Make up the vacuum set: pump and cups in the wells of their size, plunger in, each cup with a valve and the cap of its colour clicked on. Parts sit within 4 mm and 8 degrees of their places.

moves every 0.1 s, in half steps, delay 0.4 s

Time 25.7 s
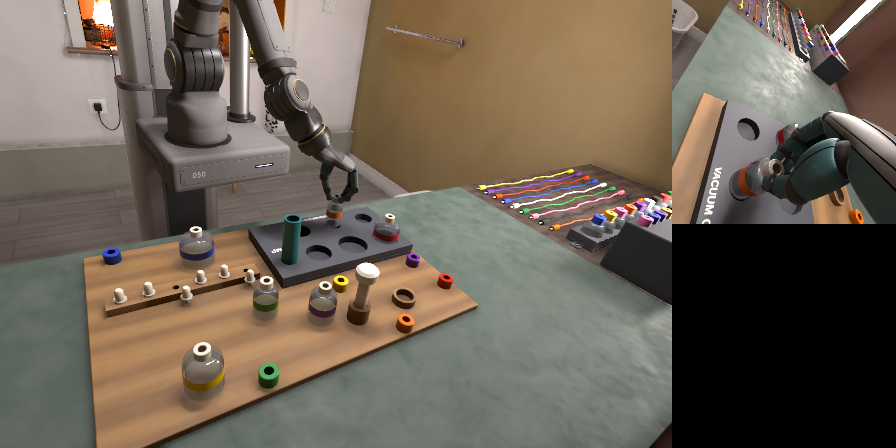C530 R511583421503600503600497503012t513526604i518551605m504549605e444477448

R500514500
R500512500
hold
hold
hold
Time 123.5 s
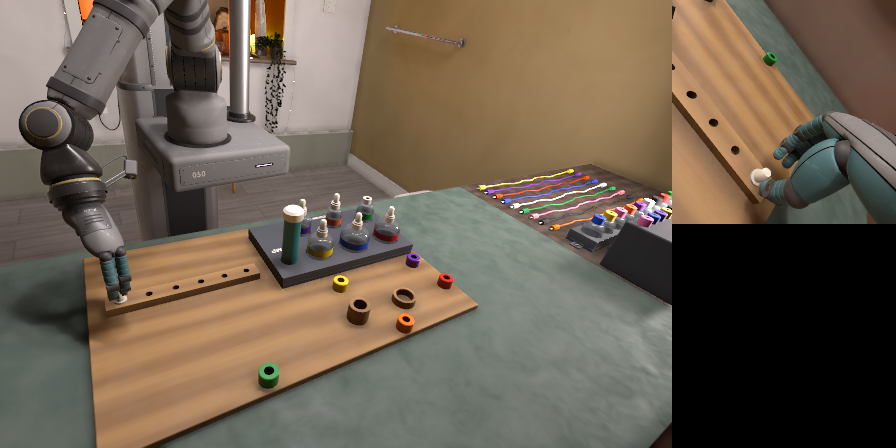C530 R434594353500600500565500424025t513521605i517558605m503558605e438491421

hold
hold
R500500500
hold
hold
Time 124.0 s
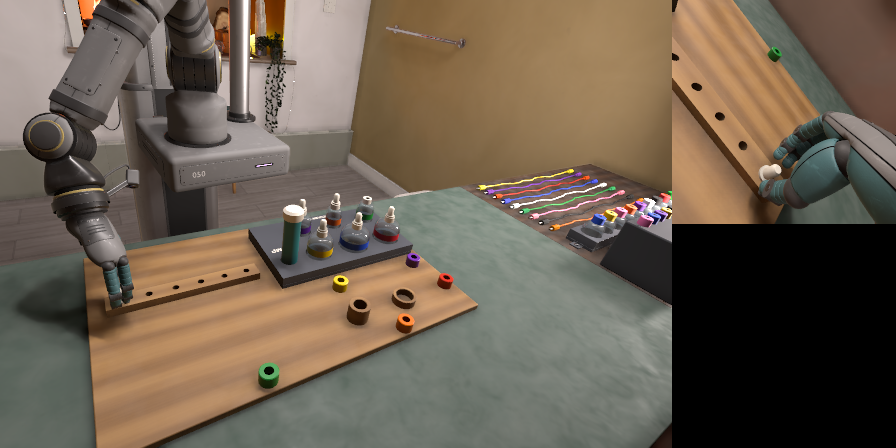C530 R434597353500600500565500424025t513521605i517558605m503558605e438493419

Rt500506500i500497500m500496500
Ri500496500m500495500
Rt500506500
Rt500506500i500496500m500495500
Rt500505500i500496500m500495500
Rt500505499m500495500
Rt500506500i500496500m500495500
Rt500501500i500499500m500495500
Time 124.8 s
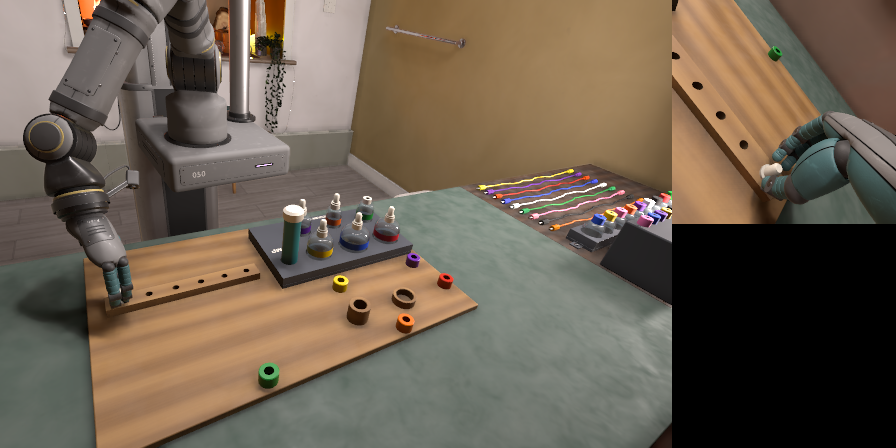C530 R434598353500600500565500424016t513526605i517555605m503554605e437493418

Ri500501500m500495500
Rt500500499m500495500
Rt500506498i500497499m500500499
Rt501509498i500495499m501499499
R502490501
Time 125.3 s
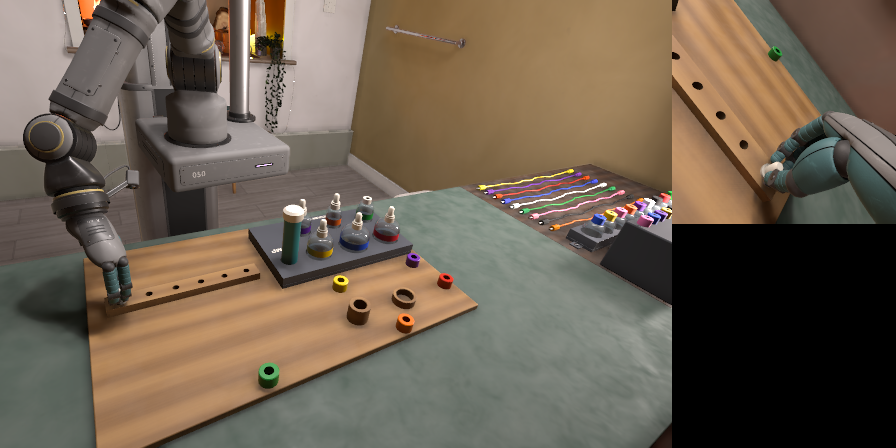C530 R434598353500600500565500424006t513531605i517551605m503547605e437493419

R504466501i500495499m500499499
R513438507500498500500t501508497i500493498m500498499
R529414524500492500500
R549402542502488501500t501508497
R571408560502482501500i499492498
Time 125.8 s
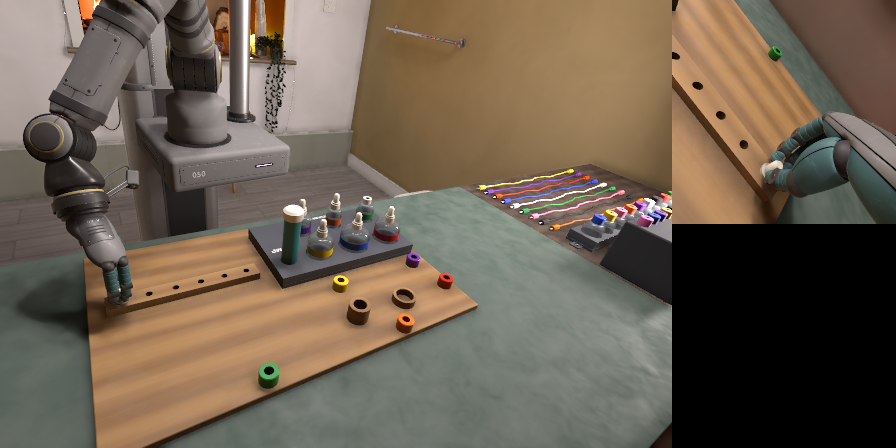C530 R434597353500600500565500424004t513532605i518552606m504545605e437493419

R588420575502478501500t501509497i499491497
R598436583500476500500t501510497
R605448589500474500500t502511497i499490497
R609460590500474500500
R610468593502472501500t502511496
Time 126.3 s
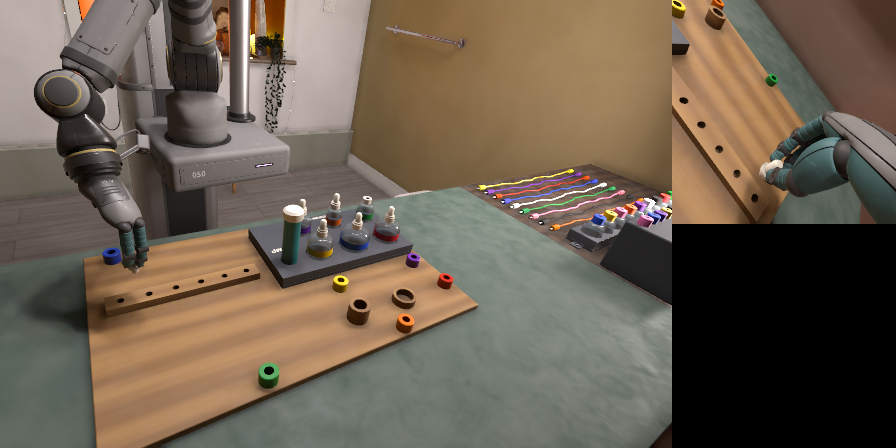C530 R440582358500600500569500428002t513533604i518552606m504544604e438483430

R610474593502472501500
R612478593502472499500
R612484595501472498500
R612488595501472498500
R612492595500472500500
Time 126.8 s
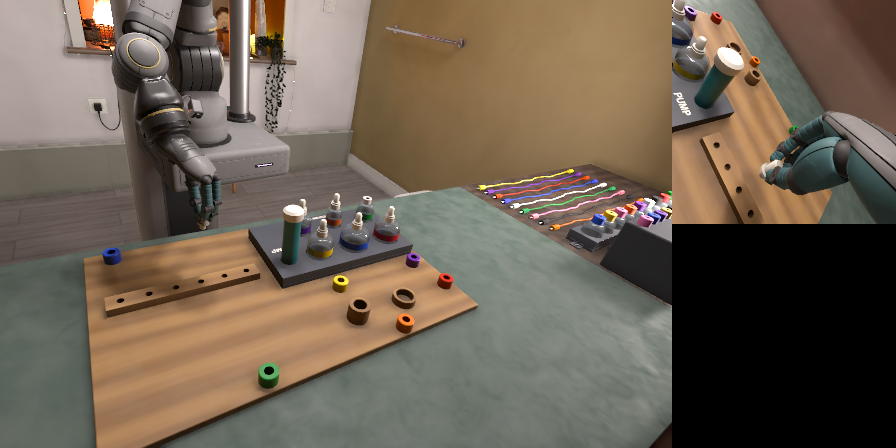C530 R461572375500600500580500440002t512534605i518552606m504544604e435475448

R612496595502472501500
R612498593502472501500
R612502595501472498500
R612506595501472498500
R614508596501472498500
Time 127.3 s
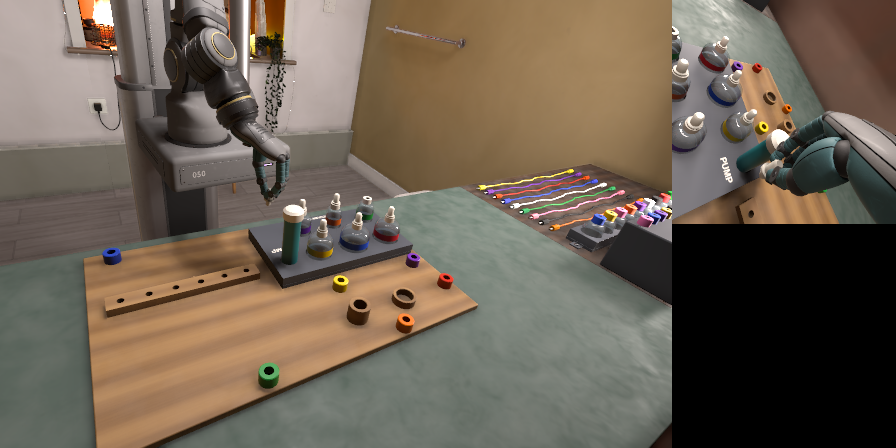C530 R483569394500600500590500457002t513534604i518552606m504544604e432473457

R612512593500472500500
R612518593500472500500
R608524592500472500500
R598532583501476498500t503510496i499489496
R578538566502480499500e562522491
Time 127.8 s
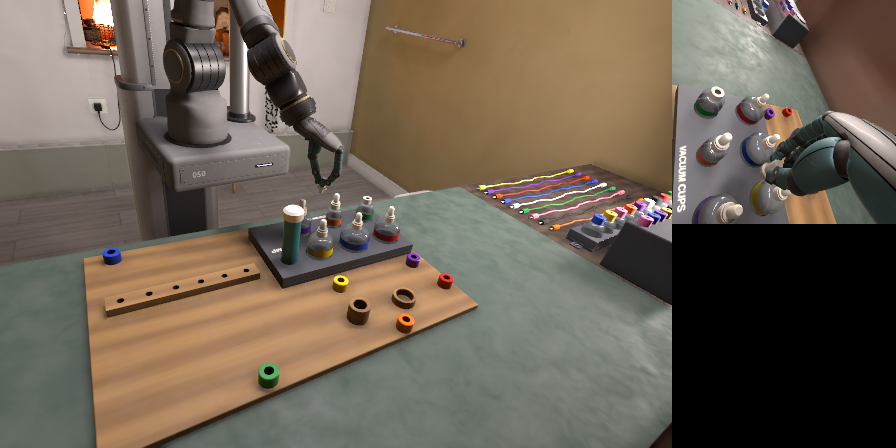C530 R505570412500600500597500474002t513534604i518552606m504544604e435473458

R552538545
R528528526m500500501
hold
hold
hold
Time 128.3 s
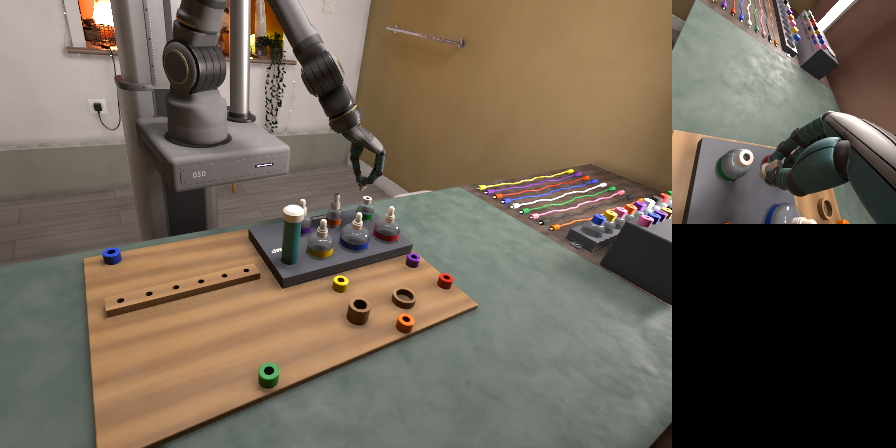C530 R525575429499600500600501491002t513533604i518551606m504544604e447476456

hold
hold
R497500497500498492500
R493504496498498483500
R493508494498500483500
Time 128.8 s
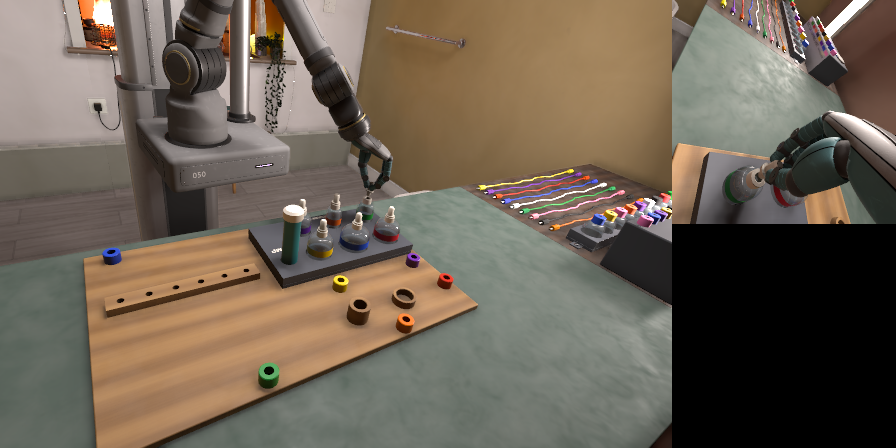C530 R528578433500600500600500494002t513533604i518551606m504544605e451478456

R495510495
R497514495
R499514498
R499516498
R499514498
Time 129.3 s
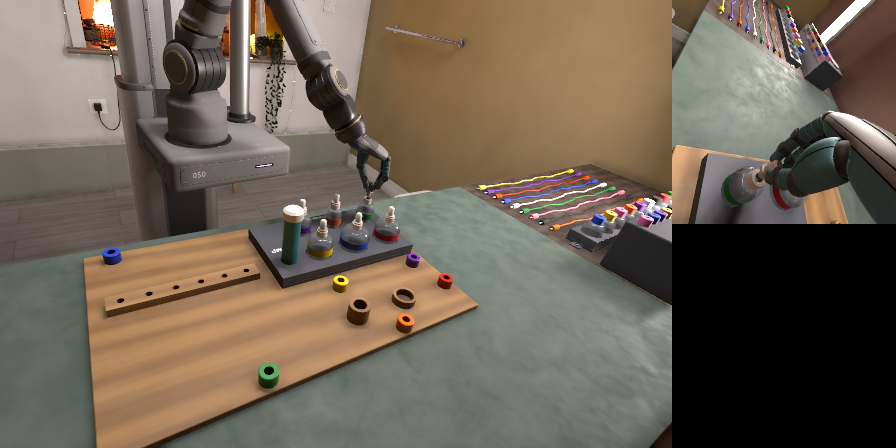C530 R528579433506600500600494495002t513533604i518551606m504544605e450478454

hold
hold
hold
hold
Rt503510497
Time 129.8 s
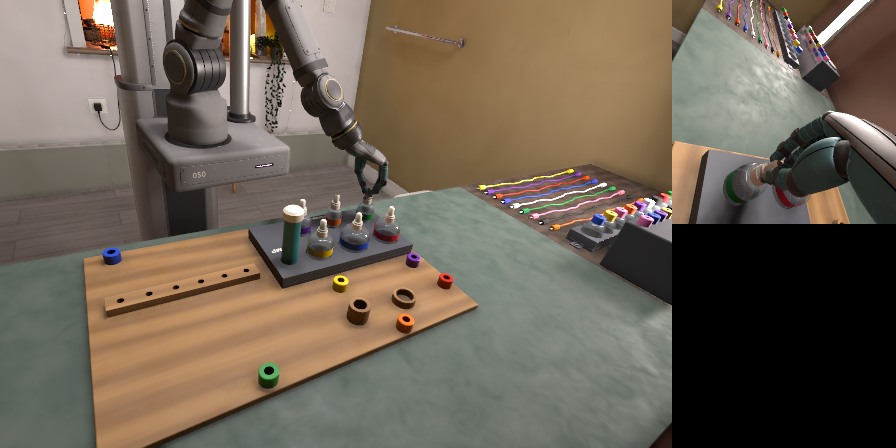C530 R528582432508600500600492495002t513533604i518551606m504544605e451478452

Rt501505499i500495499
Rt500499500i500501500
R500500500m500501500
Rt500499500i500502500m500502500
Rt500498500i500502500m500503500
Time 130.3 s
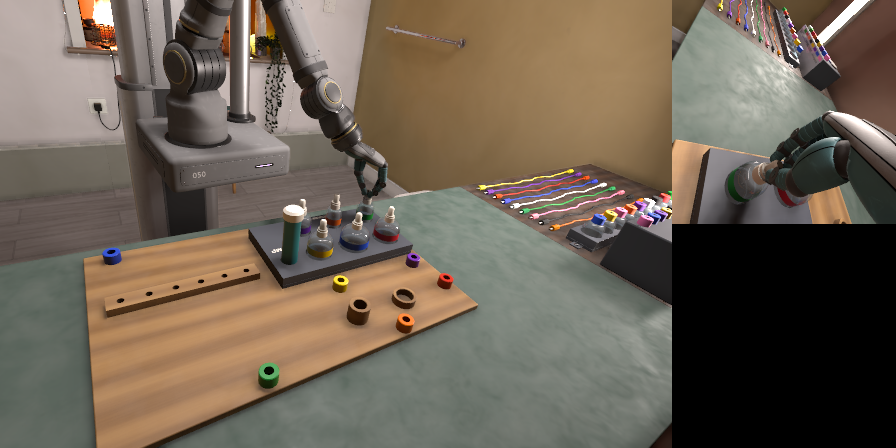C530 R528583432508600500600492495002t513533604i518551606m504544605e451479452

Rt500497500i500503500m500505500
Rt500491500i500508500m500512500
Rt500486500i500512499m500516500
Rt500487500i500509499m500514500
Ri500504500
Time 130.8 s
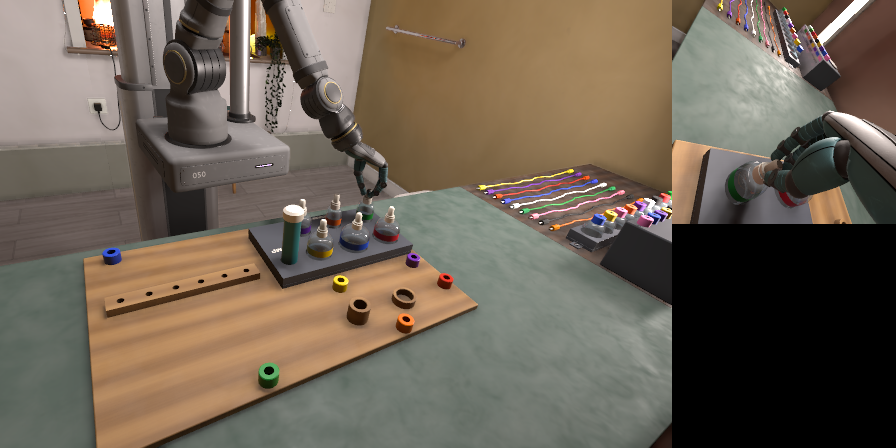C530 R528583432508600500600492495007t513531605i518554606m503546605e452479452

Ri500499500
hold
hold
hold
R501484498
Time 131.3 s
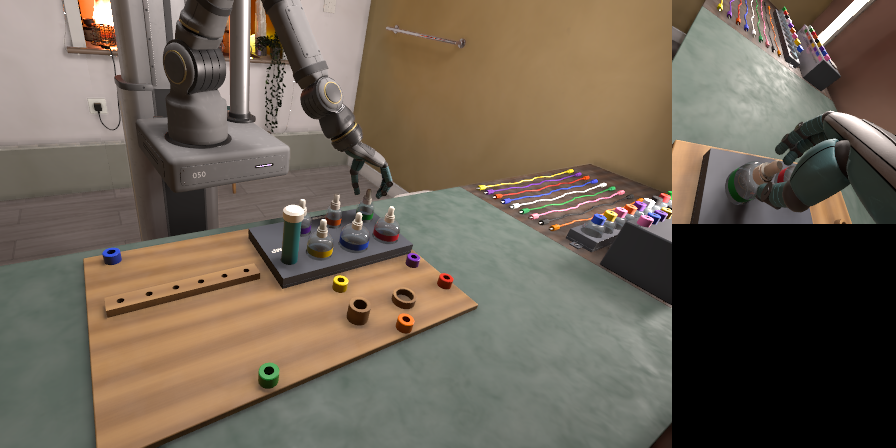C530 R528583432508600500600492495035t513517605i518565605m503563605e452479452

R501462496
R513444481500502500500
R533434459499504502500
R555446434499508504500
R572472415501512504500
R579502403500514506500
R584524400501514504500
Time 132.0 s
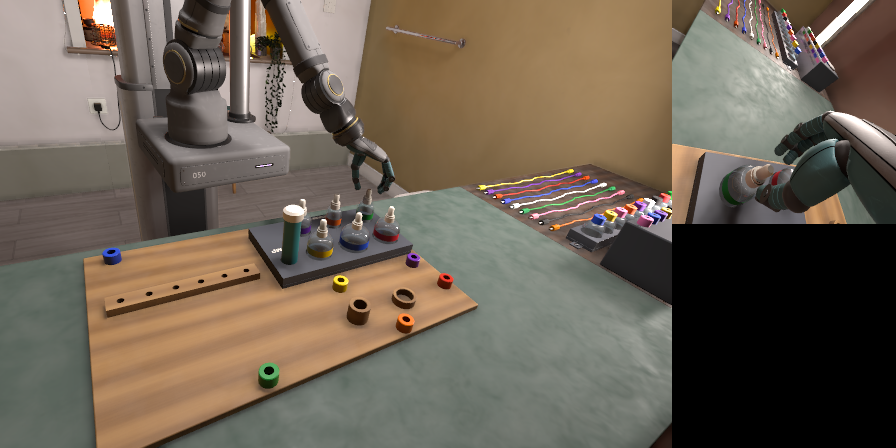C530 R528578432508600500600492495035t513516605i518563605m503563605e449477453

R583540402501512504500
R581550403499512504500
R580560407499512504500
R578566409499512504500
R575572412501510504500
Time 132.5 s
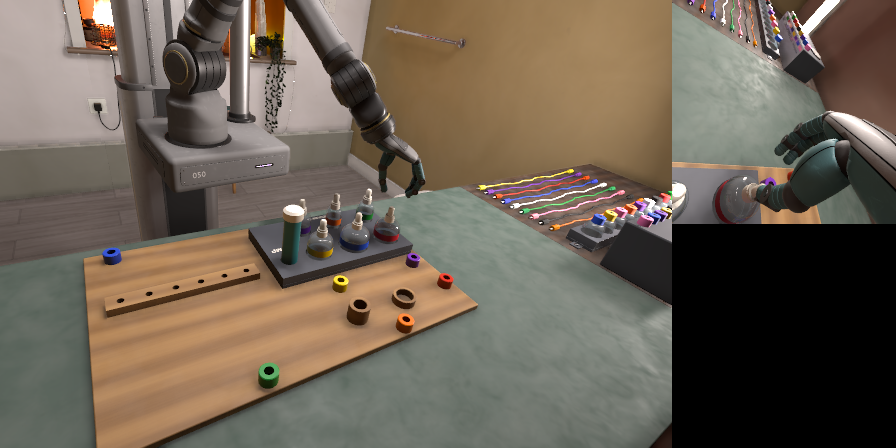C530 R541574417505600500599495488035t513516605i518563605m503563605e458482450

R570576415501510502500
R559574431499508502500
R545568448500508500500
R529552468
hold
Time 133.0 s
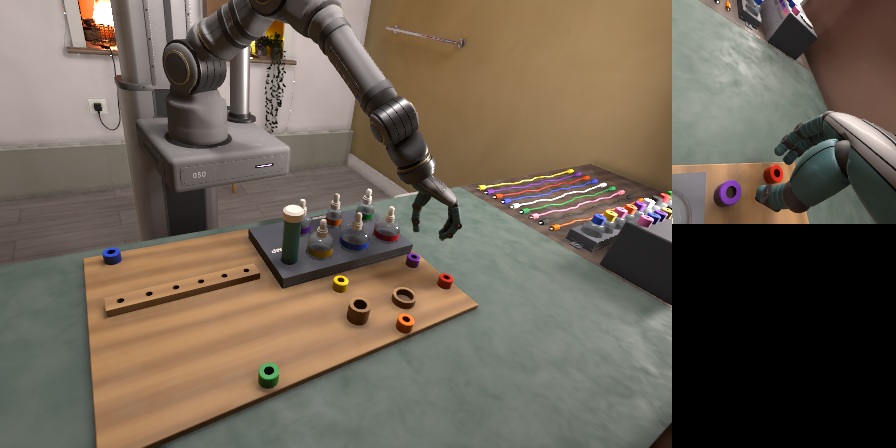C530 R557585399501600500598499480035t513516605i518563605m503563605e475500442

hold
hold
hold
hold
R498510499
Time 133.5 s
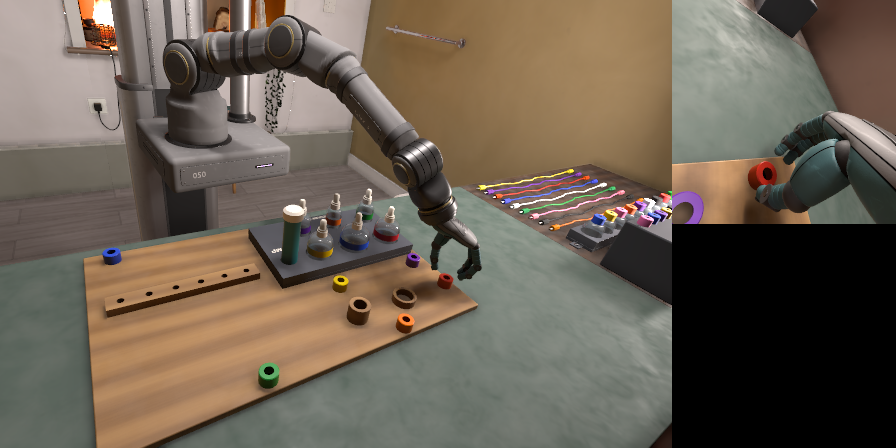C530 R566597389500600500597500476035t513516605i518563605m503563605e483519436

R499518498
R499524498
R499522498
R498516499
hold
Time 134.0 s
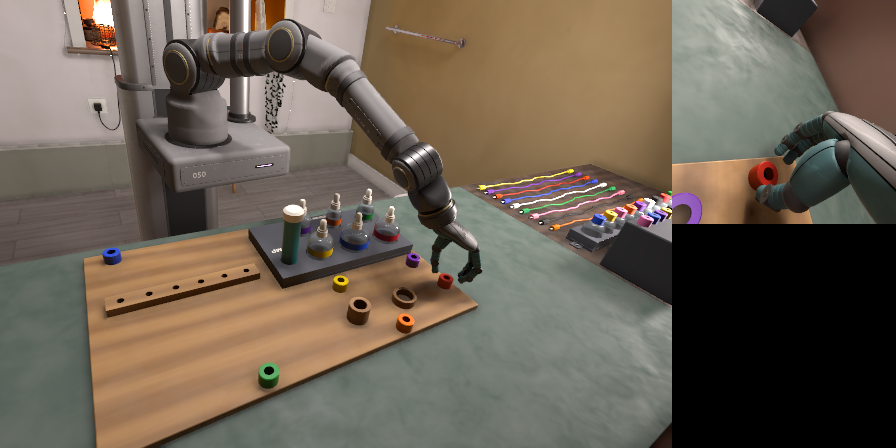C530 R566598388500600500597500476035t513516605i518563605m503563605e483520436

hold
hold
hold
Rt500504500i500497500m500497500
Rt500510500i500492500m500492500
